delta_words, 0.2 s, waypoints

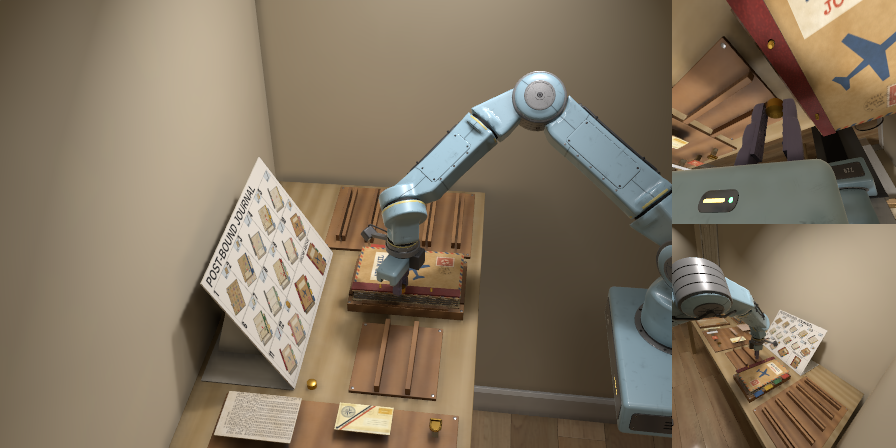R 76 1155 1301, -1 100 -1, 50 1 86, 19. Base. Camera 1240, -3 61 79, 100 5 0

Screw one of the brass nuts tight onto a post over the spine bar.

R right 45 down 2 away 9 ccw 12 close 19 B500500500
